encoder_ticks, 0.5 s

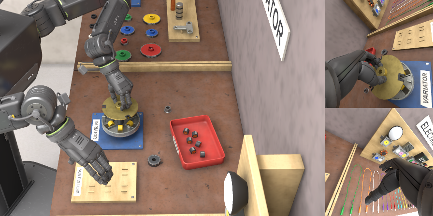R joints 141 54 -120 90 99 -71 32, 561 -307 342, 0 0 -100, 100 0 0, 81, tips 13 -10 103, 18 89 104, 3 90 105, -11 90 102, -24 88 86. L joints 111 51 -109 137 61 -65 74, 423 104 131, 0 0 -100, -93 36 0, 25, tips 12 -20 104, 20 -57 105, 6 -59 105, -8 -36 47, -18 -35 43. Torso joints 633. Base. Camera 979 -905 1235, -27 66 -70, 92 39 1
3651,2661,681,3070,3170,1235,2416,81,13,-10,103,18,89,104,3,90,105,-11,90,102,-24,88,86,3313,2629,807,3612,2745,1311,2892,25,12,-20,104,20,-57,105,6,-59,105,-8,-36,47,-18,-35,43,633,0,0,2048

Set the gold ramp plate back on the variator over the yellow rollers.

3652,2662,681,3071,3170,1235,2417,81,13,-10,103,18,89,104,3,90,105,-11,90,102,-24,88,86,3290,2627,797,3613,2710,1315,2905,10,14,-36,100,19,-51,104,5,-50,102,-8,-35,47,-18,-35,43,634,0,0,2048
